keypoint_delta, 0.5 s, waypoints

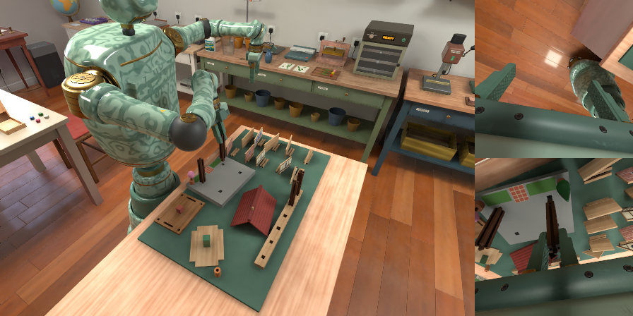R -55 559 782, 26 95 -19, 58 1 81, 16. L 90 517 1268, 0 100 0, -26 0 -97, 110. Base. Camera 710, 0 64 77, 100 -1 0

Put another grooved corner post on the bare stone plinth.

R500509498509501515491501489 L500500500 B500500500
